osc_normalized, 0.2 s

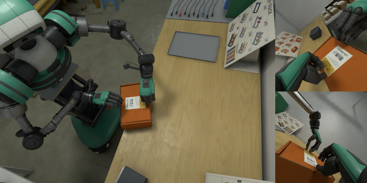R 458 9 111, 70 19 -68, 66 19 73, 16, tips 15 31 125, 21 62 125, 4 62 125, -12 63 122, -27 65 110. L 576 91 95, 0 0 -100, -34 94 0, 13, tips 15 -33 125, 21 -61 125, 4 -60 125, -13 -61 122, -28 -63 109. Base. Camera 836 -261 889, -34 40 -85, 89 44 -15

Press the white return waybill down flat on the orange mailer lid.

[-0.205, 0.056, -0.147, 0.003, -0.026, 0.039, 0.67, 0.000, 0.000, 0.000, 0.000, 0.000, 0.000, 0.000, 0.000, 0.000, 0.000, 0.000, 0.000, 0.000, 0.000, 0.000, 0.000, 0.000, 0.000, 0.000, 0.000, 0.000, 0.72, 0.000, 0.000, 0.000, 0.000, 0.000, 0.000, 0.000, 0.000, 0.000, 0.000, 0.000, 0.000, 0.000, 0.000, 0.000, 0.000, 0.000, 0.000]
